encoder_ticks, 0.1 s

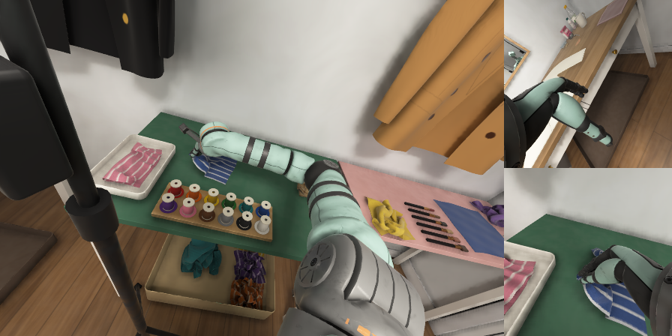R joints 34 77 -18 103 61 -84 140, 606 -459 54, 46 24 -85, 33 -94 -8, 0, tips 9 38 105, 18 46 106, 3 50 105. L joints 90 63 -55 95 88 -97 90, 666 220 168, 0 0 -100, -99 -16 0, 81, tips 13 10 103, 18 -89 104, 3 -89 105. Torso joints 111. Base. Head -55 30. Camera 213 -75 498, 31 -71 -63, -78 -57 26
2440,2919,1845,3223,2746,1097,3645,0,9,38,105,18,46,106,3,50,105,3075,2767,1418,3127,3045,941,3074,81,13,10,103,18,-89,104,3,-89,105,111,0,0,2048,1422,2389

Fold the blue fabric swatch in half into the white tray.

2379,2949,1885,3252,2730,1150,3665,0,15,62,94,16,27,98,4,44,103,3075,2767,1418,3128,3045,940,3074,81,13,10,103,18,-89,104,3,-89,105,111,0,0,2048,1422,2389
